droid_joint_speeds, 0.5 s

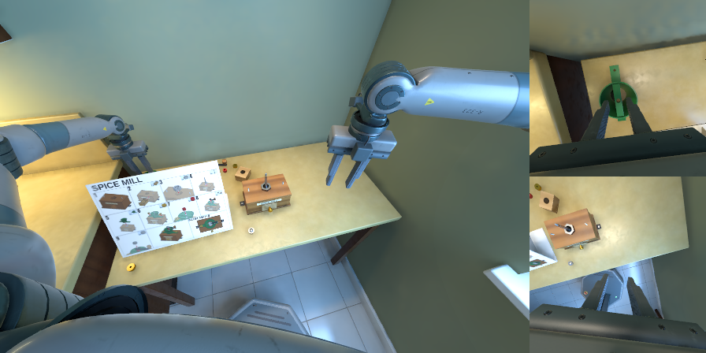R joints 102 37 -92 123 -79 89 -95, 488 -139 321, 0 0 -100, 0 -100 0, 44. L joints 86 65 -110 63 -81 68 -159, 592 668 93, 0 0 -100, 41 -91 0, 39. Torso joints 808. Base. Camera 133 16 711, 65 11 -75, 17 -99 0

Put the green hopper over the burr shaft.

[0.00, 0.00, 0.00, 0.00, 0.00, 0.00, 0.00, 0.66, -0.11, -0.04, 0.01, -0.07, 0.03, -0.09, -0.03, 0.69, 0.000, 0.000, 0.000, 0.000]
